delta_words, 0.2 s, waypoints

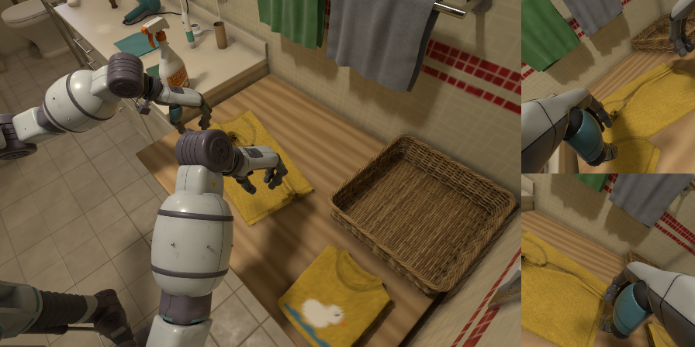R -45 649 460, 1 100 0, 87 0 50, 28, tips 21 34 153, 30 82 155, 6 83 154. L -249 651 682, 0 100 0, -87 0 -49, 34, tips 22 -30 154, 30 -85 155, 6 -85 155. Base. Camera 771, -5 79 61, 100 7 0

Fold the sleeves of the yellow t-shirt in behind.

R left 20 down 32 near 11 tipnear 1 tipleft 1t500501500i500498500m500499500 L left 28 down 29 near 18 tipaway 0 close 4t500498500i500503500m500501500 B500500500
